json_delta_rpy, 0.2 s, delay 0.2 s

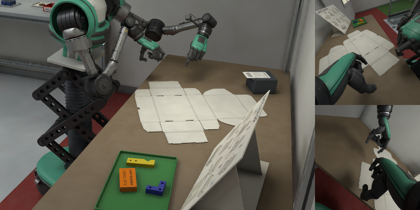R 345 40 96, 7 1 -100, 99 9 7, 30, tips 16 16 107, 16 78 108, 6 43 75, -10 40 66, -22 39 60. L 513 76 112, -38 -2 -92, -10 99 2, 48, tips 15 -3 124, 15 -90 124, 6 -44 75, -10 -40 66, -22 -39 60. Base. Camera 723 -1713 748, -17 88 -44, 98 21 4

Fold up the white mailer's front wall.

{"right": {"grip": 0.32}, "left": {"grip": 0.51}, "base": {"forward": 3.4, "left": -57.8, "turn_left": 2.3}}
